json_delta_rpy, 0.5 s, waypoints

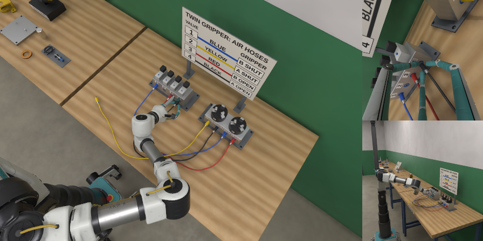R 706 -92 933, 81 8 -59, -59 -6 -81, 23, tips 0 -17 199, 15 9 199, -16 9 199. Camera 319 -464 1998, 29 25 -92, 67 -74 1

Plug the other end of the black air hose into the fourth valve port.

{"arm": {"position": {"x": -18.5, "y": 1.8, "z": -5.4}, "rotation": {"roll": 0.3, "pitch": -1.1, "yaw": -1.2}, "grip": 0.14, "thumb": {"thumb_x": 0.0, "thumb_y": -1.4, "thumb_z": 0.0}, "index": {"index_x": 0.1, "index_y": 0.0, "index_z": 0.1}, "middle": {"middle_x": -0.1, "middle_y": 0.2, "middle_z": 0.0}}}
